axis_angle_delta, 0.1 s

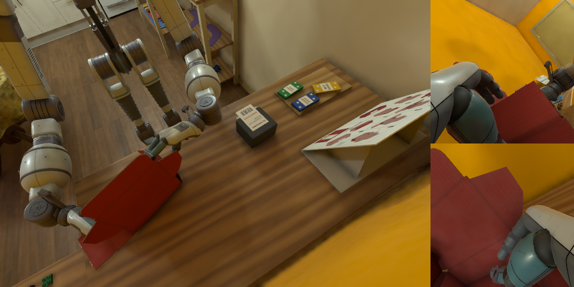R 639 -210 64, 0 96 -29, 100 2 4, 4, tips 25 40 153, 25 75 154, 9 54 90. L 590 -42 125, 30 -74 -60, -22 56 -80, 97, tips 21 2 154, 30 -116 154, 6 -116 154. Base. Camera 952 35 688, -49 18 -85, 50 86 -11

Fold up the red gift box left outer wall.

right position: -0.2 0.1 -1.2; rotation: 0.93 0.33 -0.19 1.9; gripper: 0.7; thumb: -0.4 -0.2 0.0; index: -0.2 0.3 0.1; middle: 0.0 0.0 0.0
left position: 0.3 -0.1 0.3; rotation: -0.94 -0.34 0.01 1.6; gripper: 10.1; thumb: 0.0 0.2 0.0; index: 0.0 -0.4 0.0; middle: 0.0 -0.4 0.0
base: 0.0 0.0 0.0
